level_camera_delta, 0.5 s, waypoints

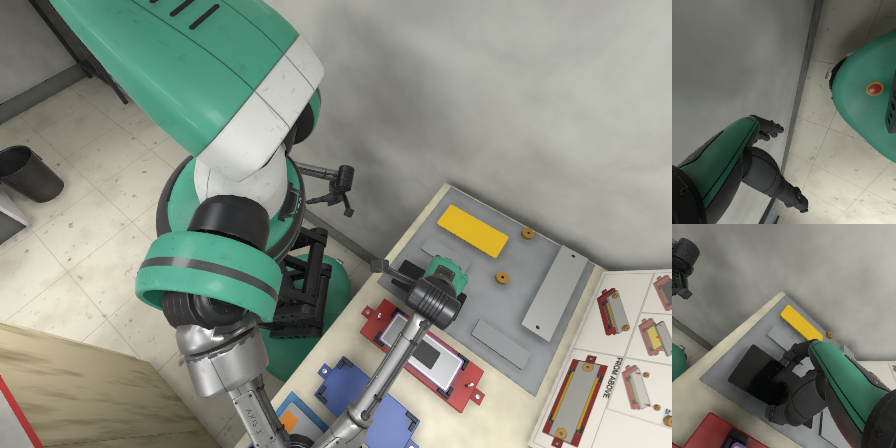R 174 677 239, 1 100 1, 57 -1 82, 63, tips 15 6 124, 23 83 125, 6 83 125, -10 41 57, -21 40 52. L -94 969 665, -80 60 9, -57 -69 -44, 96, tips 15 12 123, 21 -106 124, 4 -106 125, -13 -107 122, -28 -104 102. Base. Camera 1574, -3 86 51, 100 4 0

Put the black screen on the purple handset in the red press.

R479468413500501500486t501516499i499492499m500495500r500500500l500500500 L500500500500500500500 B500500500
